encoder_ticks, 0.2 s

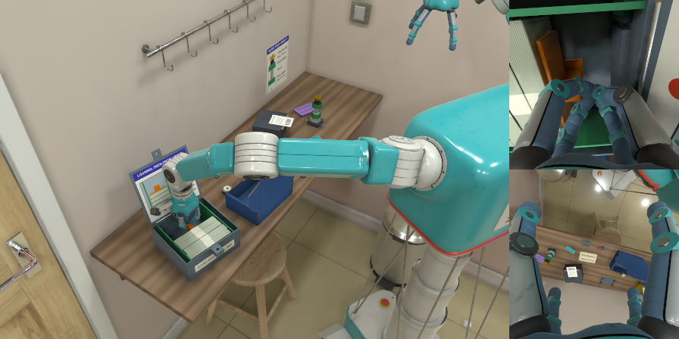R joints 125 31 -54 81 127 -115 4, 291 -10 535, 0 0 -100, 0 100 0, 126, tips 0 -73 123, 72 0 123, 0 72 123, -72 0 123. L joints 73 88 -117 65 -53 51 34, 382 690 63, 4 2 -100, 53 85 4, 0, tips 0 2 121, 7 0 119, 0 -6 119, -6 0 123. Torso joints 526. Base. Camera -461 878 1011, 67 -33 -66, -44 -90 0
3472,2398,1438,2971,3490,738,2090,126,0,-73,123,72,0,123,0,72,123,-72,0,123,2881,3051,713,2789,1444,2625,2438,0,0,2,121,7,0,119,0,-6,119,-6,0,123,526,0,0,2048

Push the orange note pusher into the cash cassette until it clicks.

3472,2398,1437,2972,3489,738,2091,126,0,-73,123,72,0,123,0,72,123,-72,0,123,2896,3067,712,2803,1432,2639,2445,0,0,3,123,9,0,123,0,-8,123,-3,0,123,526,0,0,2048
